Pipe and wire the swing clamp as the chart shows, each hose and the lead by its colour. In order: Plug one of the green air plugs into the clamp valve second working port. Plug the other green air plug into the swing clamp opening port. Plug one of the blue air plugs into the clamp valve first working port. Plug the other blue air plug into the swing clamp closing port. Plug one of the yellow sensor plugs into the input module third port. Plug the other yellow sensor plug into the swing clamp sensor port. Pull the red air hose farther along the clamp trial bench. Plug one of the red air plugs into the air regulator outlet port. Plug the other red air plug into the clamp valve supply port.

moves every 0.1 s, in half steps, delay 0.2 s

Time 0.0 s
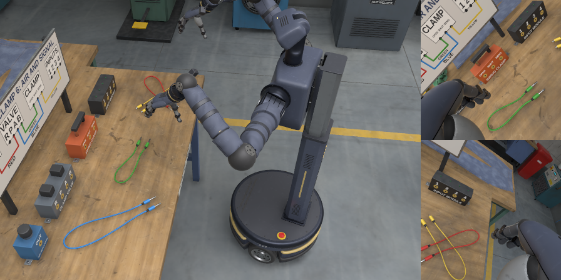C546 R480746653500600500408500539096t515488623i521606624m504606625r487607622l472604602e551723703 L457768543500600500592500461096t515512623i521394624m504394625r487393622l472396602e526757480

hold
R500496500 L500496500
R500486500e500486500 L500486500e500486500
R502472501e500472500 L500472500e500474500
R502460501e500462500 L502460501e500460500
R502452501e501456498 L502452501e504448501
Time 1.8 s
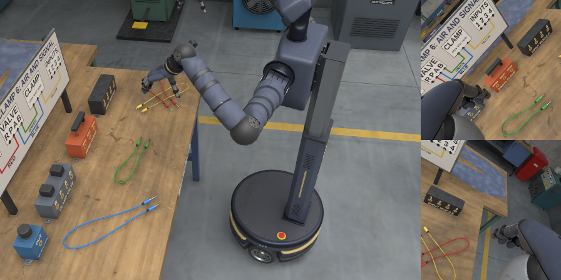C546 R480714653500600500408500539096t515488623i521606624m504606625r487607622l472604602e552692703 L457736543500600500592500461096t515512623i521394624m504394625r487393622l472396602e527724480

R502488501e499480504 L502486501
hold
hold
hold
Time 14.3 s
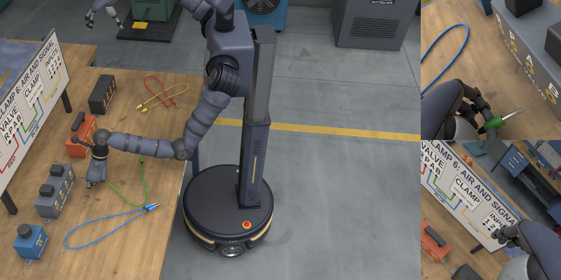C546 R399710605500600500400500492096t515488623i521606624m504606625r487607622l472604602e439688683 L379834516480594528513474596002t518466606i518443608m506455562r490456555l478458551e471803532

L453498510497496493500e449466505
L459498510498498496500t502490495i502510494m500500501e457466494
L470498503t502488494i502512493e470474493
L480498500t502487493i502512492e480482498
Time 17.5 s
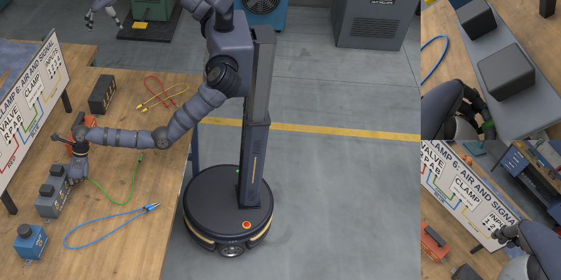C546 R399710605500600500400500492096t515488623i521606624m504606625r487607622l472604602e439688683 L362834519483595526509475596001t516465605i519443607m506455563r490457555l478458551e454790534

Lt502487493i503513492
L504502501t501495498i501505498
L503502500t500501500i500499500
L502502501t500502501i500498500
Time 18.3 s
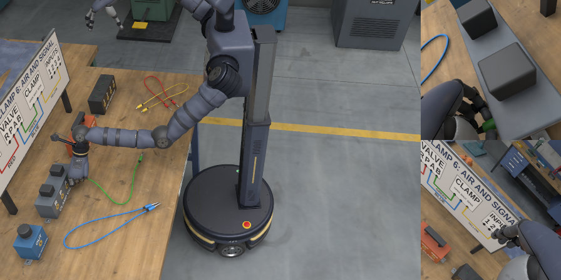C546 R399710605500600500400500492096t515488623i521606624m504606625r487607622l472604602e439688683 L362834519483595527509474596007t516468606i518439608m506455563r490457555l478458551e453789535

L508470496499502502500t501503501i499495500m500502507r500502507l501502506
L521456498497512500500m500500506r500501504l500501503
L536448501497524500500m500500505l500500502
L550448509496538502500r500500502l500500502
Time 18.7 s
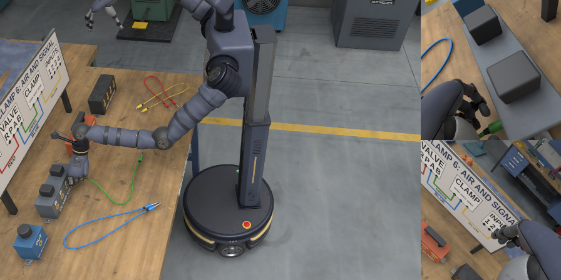C546 R399710605500600500400500492096t515488623i521606624m504606625r487607622l472604602e439688683 L364828518484595526513475596015t517474607i517432608m506457571r490459562l479460556e455791533

L562454520492550504500
L571464529492554504500r500500502e569534456
L573474533495554504500r500500502l500500502
L576484535496556505500r500500502
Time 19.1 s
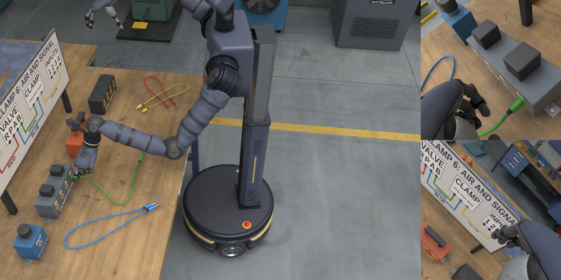C546 R399710605500600500400500492096t515488623i521606624m504606625r487607622l472604602e439688683 L377818522490596526545481587014t517474607i517432608m506457574r490460564l478461558e468798525

L576490538495556506500
L577496541495556506500l501500501
L577504541497556508500
L575512537500554507500
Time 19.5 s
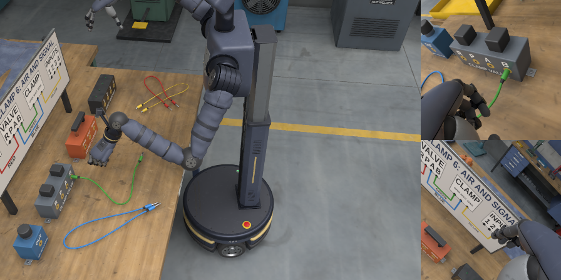C546 R399710605500600500400500492096t515488623i521606624m504606625r487607622l472604602e439688683 L395815530496597524578488561014t517474607i517432608m506457574r490460566l478461559e485804516

L570520536500554507500
L567530534500556507500
L562540530500554507500
L553546526501550508500
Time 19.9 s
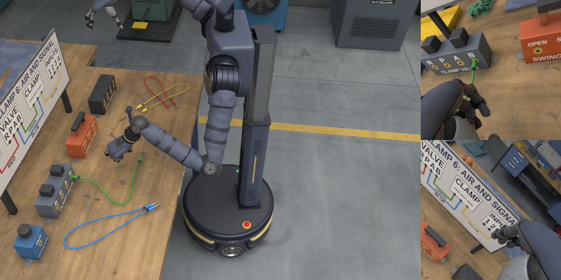C546 R399710605500600500400500492096t515488623i521606624m504606625r487607622l472604602e439688683 L411819539501597523597494524014t517473607i517432608m506457574r490460566l479461560e504804509

L545546520503544507500
L534538515504534505500
L522528511502522504500
L509516504502510501500
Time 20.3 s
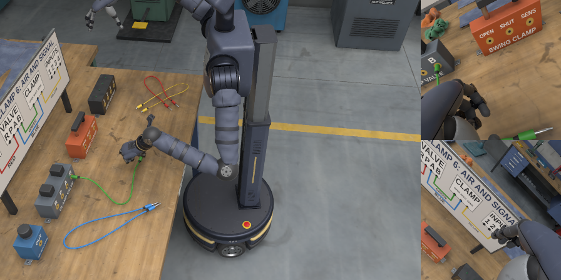C546 R399710605500600500400500492096t515488623i521606624m504606625r487607622l472604602e439688683 L421829543503597523600499490014t517473607i517432608m506457574r490460566l479461560e517801504

hold
L500500500500500500500
hold
L500502503i500501500
L502516514500504500500t500497499i500503499m500500499r500500499l500500499
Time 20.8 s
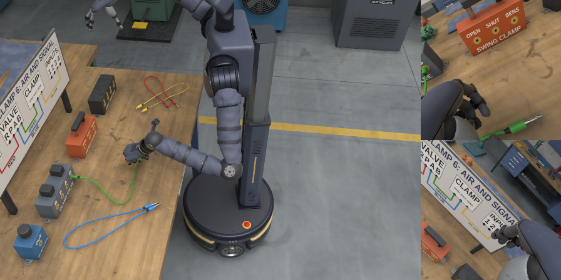C546 R399710605500600500400500492096t515488623i521606624m504606625r487607622l472604602e439688683 L422831544504597524599500486014t517473607i517432608m506457574r490460566l479461560e519800503

L501532526500506500500t500500499i500501500m500500501r499500500l500501500
L502542528500506500500t500497499i500502499m500500499l500500499
L502546528500506500500t500497500i500504500m500500501r500500501l500500501
L502540518
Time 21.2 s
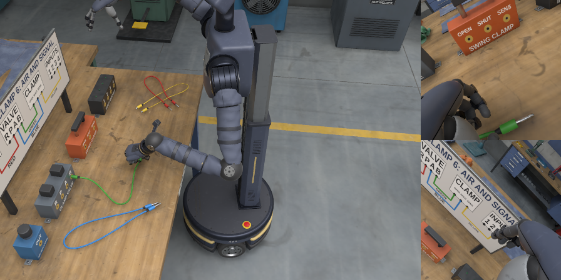C546 R399710605500600500400500492096t515488623i521606624m504606625r487607622l472604602e439688683 L423837548504597524598500482012t517472606i517434608m506457574r490460566l479461560e519802506

L501528506t500497500i500504500
L502514501t500497500i501505500
Li501505500l500500499
Lt500498500i501505500
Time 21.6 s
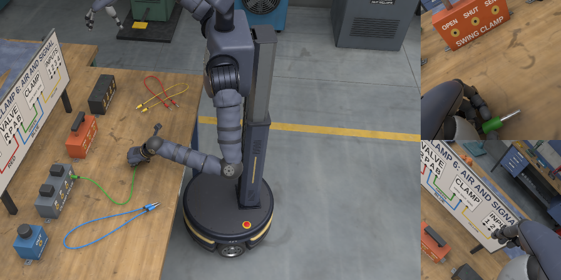C546 R399710605500600500400500492096t515488623i521606624m504606625r487607622l472604602e439688683 L423843551505597523598500481006t517468606i518439608m506457574r490460566l479461560e519804508

L500502500t500501500i499500500
Lt501495497i501506496m500500498r500500498l500500499
Lt501488494i502511493m500500497r500500497l501500497
Lt502483491i503516490
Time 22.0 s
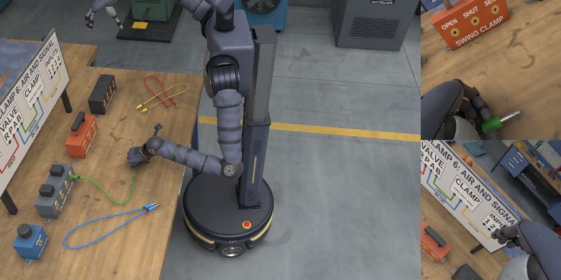C546 R399710605500600500400500492096t515488623i521606624m504606625r487607622l472604602e439688683 L423843551505597523598500481004t518468606i518441607m506457574r490460566l478461559e520804508

Lm500500497r500500497
L500496500t502483491i503516491m500500497r500500497l501500498
L500476500500498500500m500500497l500500498
L497456500500492497500m500500497r500500497l500500498
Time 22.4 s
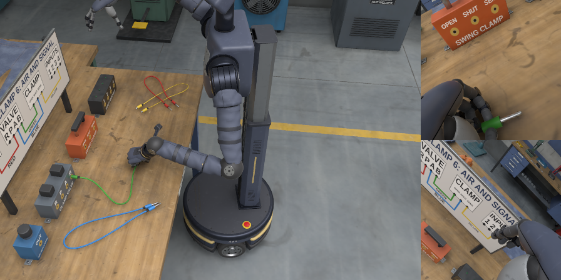C546 R399710605500600500400500492096t515488623i521606624m504606625r487607622l472604602e439688683 L423843551505597523598500481000t518465605i520443607m506457570r490460562l479461556e520804508

L490450503500478490500m500500497r500500497l500500498
L485454504499466484500
L484460505500460480500m500500497r500499497l500499498
L483468507501458478500
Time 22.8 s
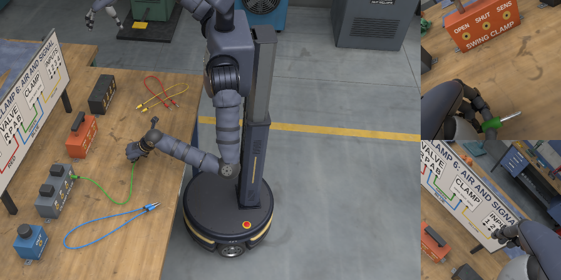C546 R399710605500600500400500492096t515488623i521606624m504606625r487607622l472604602e439688683 L421833551508597524600493496000t517465605i519443607m506457567r491460559l479461554e515806510

L481472506502458480500
L480476503504458478500m500499498r499499499l500499499
L478480504505458479500
L476482505507456480500
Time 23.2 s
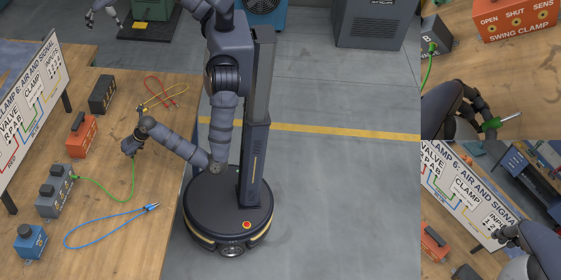C546 R399710605500600500400500492096t515488623i521606624m504606625r487607622l472604602e439688683 L418827552515594530593477528000t517465605i519443607m506456564r490459557l479459552e502809519

L474486506508456481500t503484491m500499499r500499499l500499499
L473490507510458483500
L473496507512458484500
L471498506513458485500
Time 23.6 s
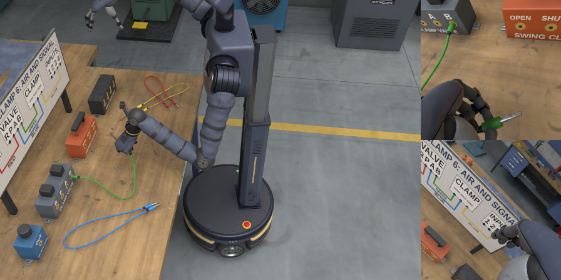C546 R399710605500600500400500492096t515488623i521606624m504606625r487607622l472604602e439688683 L412824554516589542575461554001t517465605i519443607m506455563r490458556l478458551e491811528

L470500508515458486500e463496530
L470502508515458486500e467492511
L471506506515456489500e474488496
L473508507517456490500e480488490
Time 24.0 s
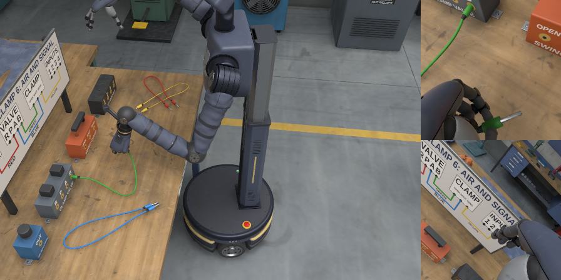C546 R399710605500600500400500492096t515488623i521606624m504606625r487607622l472604602e439688683 L405824556510582556549447570001t517465605i519443607m506455562r490458556l478458551e482810534

L474510506519458491500e487494498
L474514506519458494500e492498501
L467522508517462497500e492496501
L459526510514472498500e486492499
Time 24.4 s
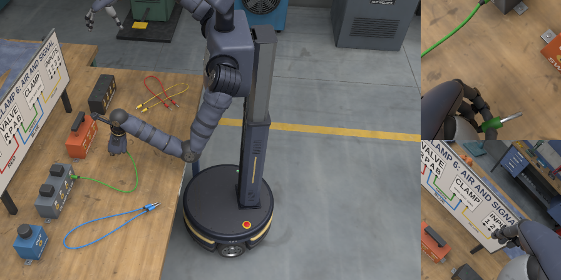C546 R399710605500600500400500492096t515488623i521606624m504606625r487607622l472604602e439688683 L398826558494573568520435573001t517465605i519443607m506455562r490458556l478458551e479808533

L460524508508484499500e480488493
L465520504503492500500e479488495
L468516504
L473514503
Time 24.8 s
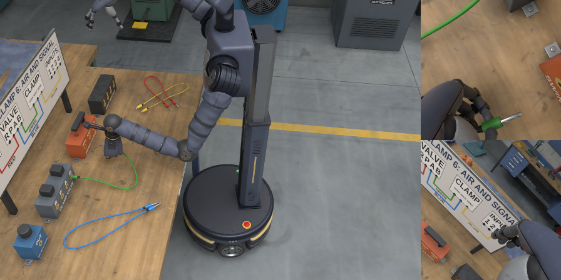C546 R399710605500600500400500492096t515488623i521606624m504606625r487607622l472604602e439688683 L389831560485569571509429570001t517465605i519443607m506455562r490458556l478458551e475806533

L483508503
hold
L500498500
hold
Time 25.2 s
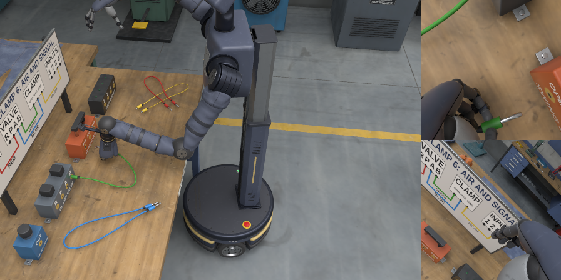C546 R399710605500600500400500492096t515488623i521606624m504606625r487607622l472604602e439688683 L385833561485569571509429570001t517465605i519443607m506455562r490458556l478458551e472805534

hold
hold
L486500502500496497500e484488495
L469500505499490492500e465476494
L459500505499488492500e454470502
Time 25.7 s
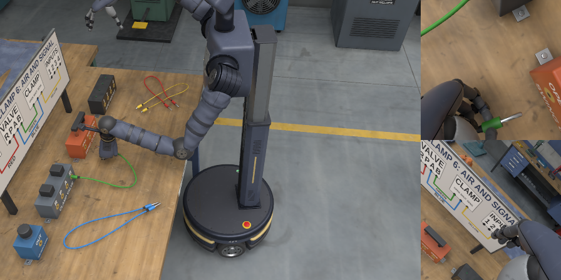C546 R399710605500600500400500492096t515488623i521606624m504606625r487607622l472604602e439688683 L384833561484569571508429570001t517465605i519443607m506455562r490458556l478458551e471804533

L459502505499488492500e455468504
L468500504e464472501
L479498502500498497500e477482498
L484498501e484488498
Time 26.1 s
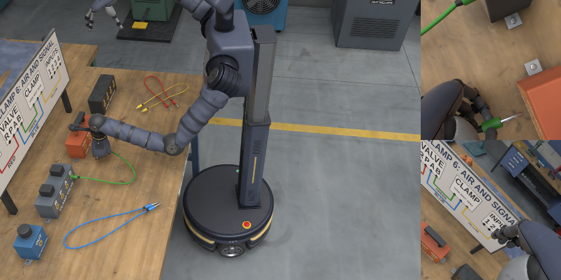C546 R399710605500600500400500492096t515488623i521606624m504606625r487607622l472604602e439687683 L375833562483570569498430571001t517465605i519443607m506455562r490458556l478458551e462797534

L487498501
hold
L497500500
hold
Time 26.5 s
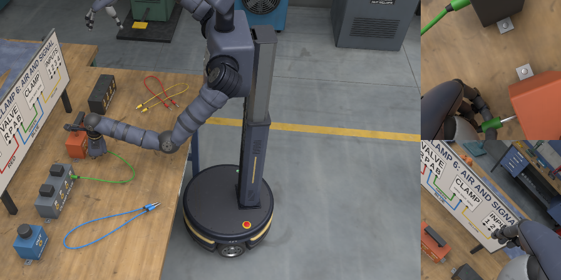C546 R399710605500600500400500492096t515488623i521606624m504606625r487607622l472604602e439688683 L373833562484571569497430571001t517465605i519443607m506455562r490458556l478458551e459795534

hold
L497500500500502503500
L492500501501504506500
L489502502501506506500
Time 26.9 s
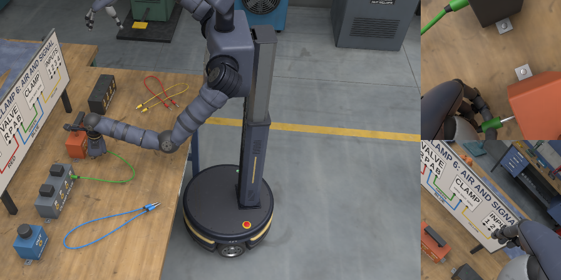C546 R399710605500600500400500492096t515488623i521606624m504606625r487607622l472604602e439688683 L372833562483570569499430571001t517465605i519443607m506455562r490458556l478458551e459795534

L489500502501508506500
L486498502501508508500
L483498503501508508500t505484491r500499500
L485500504
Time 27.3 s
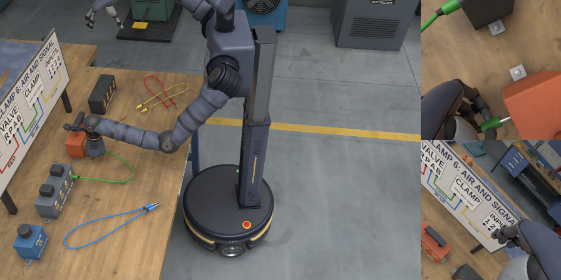C546 R399710605500600500400500492096t515488623i521606624m504606625r487607622l472604602e439688683 L371833562484569570506429571001t517465605i519443607m506455562r490458556l478458551e459795533

L485498504
L482498504
L476498505
L471498506
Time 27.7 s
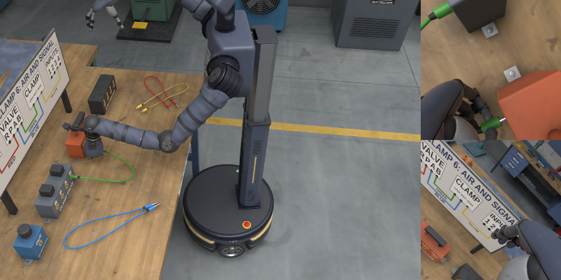C546 R400710605500600500400500492096t515488623i521606624m504606625r487607622l472604602e439688683 L369833562484569571508429570001t517465605i519443607m506455562r490457556l478458551e458794534

L467498508t502484491
L469500509
L473498510
hold
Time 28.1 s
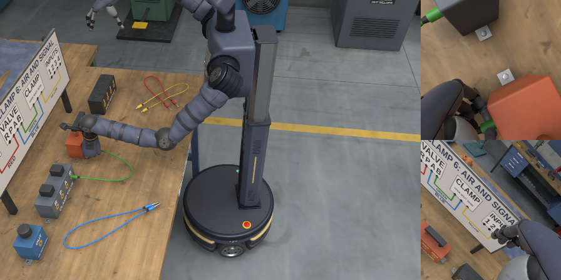C546 R400710605500600500400500492096t515488623i521606624m504606625r487607622l472604602e439688683 L366833563484569571508429570001t515465605i519443607m506455562r490457556l478458551e455792535

hold
L481500509
hold
hold
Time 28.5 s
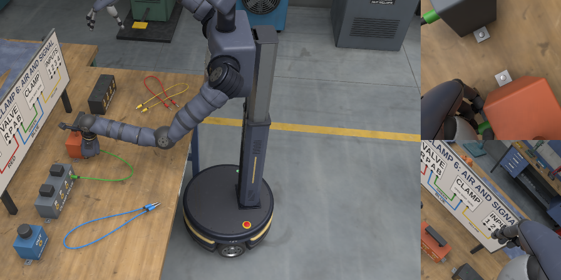C546 R400710605500600500400500492096t515488623i521606624m504606625r487607622l472604602e439688683 L365833563484569571507429570001t513464604i519443607m506455562r490457556l478458551e454791536

L488500506
L496500505
L503500502
L506500502
L506500502
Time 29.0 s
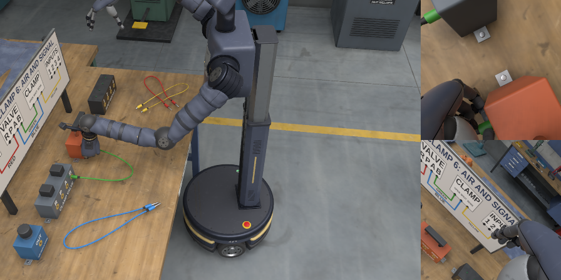C546 R399710605500600500400500492096t515488623i521606624m504606625r487607622l472604602e439688683 L366833563484569571508429570001t515465605i519443607m506455562r490457556l478458551e456793535

hold
hold
L503500502t502488494i502513493
L502500501t501496498i501505498
L500500503t500501500i500499500
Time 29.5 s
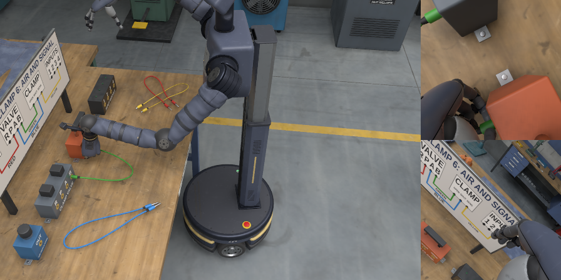C546 R399710605500600500400500492096t515488623i521606624m504606625r487607622l472604602e439688683 L366833562484569571508429570001t516465605i519443607m506455562r490457556l478458551e456793535

L500500503t500502500i500498500
L499500502t500504501i499498499
L500496497t500505501i500497499
L504486488t500508501i498491500m500501505r500502504l500502504
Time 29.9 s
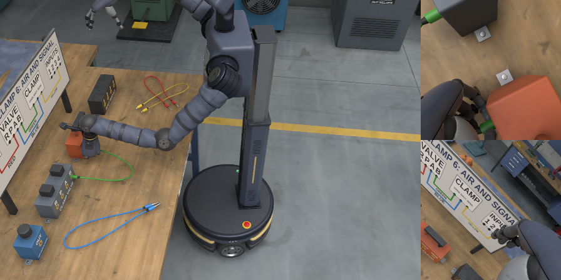C546 R399710605500600500400500492096t515488623i521606624m504606625r487607622l472604602e439688683 L366833563484569571508429570004t516467605i519440608m506455562r490457556l478458551e456792535

L508476476499504502500t501505500m500502507r500501503l500501503
L516466465496516502500i499495501m500501508r500502507l501502506
L524458456492528501500m500500506r500500504
L532454452488542503500t501500500m500500505r500500504l500500503
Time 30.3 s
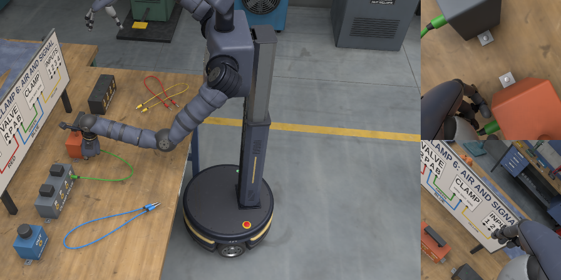C546 R399710605500600500400500492096t515488623i521606624m504606625r487607622l472604602e439688683 L368830559486569571511430571015t516474606i517432608m506456568r490458559l478459554e457792531

L538456451486552505500r500500502l500500502
L541462450485556507500r500500502l500500502
L544468450485556507500
L545476448486556509500r500501502
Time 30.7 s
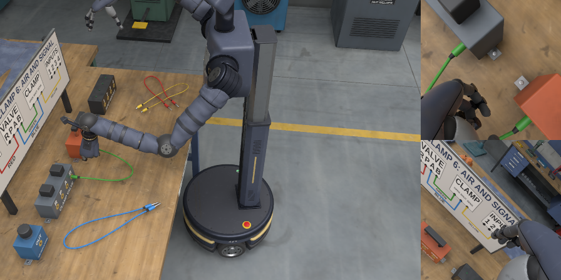C546 R399710605500600500400500492096t515488623i521606624m504606625r487607622l472604602e439688683 L376820548506576565537438569015t517474606i518432608m506457574r490459564l478460558e460789519

L546482447489556512500l501501501e540486438
L549488446491558513500
L550492445491558513500
L551496443492556514500
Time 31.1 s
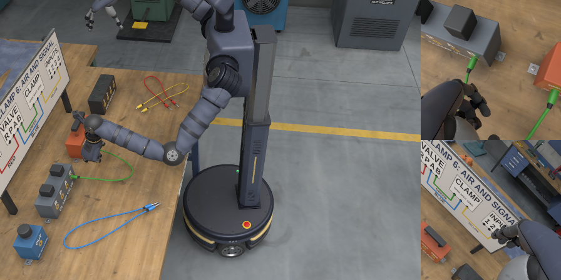C546 R399710605500600500400500492096t515488623i521606624m504606625r487607622l472604602e439688683 L387815536525583550569449552015t517474606i518432608m506457574r490460566l479461559e469786506

L551498443494556515500
L551498443495556516500
L552500441498556516500
L552500441501556516500
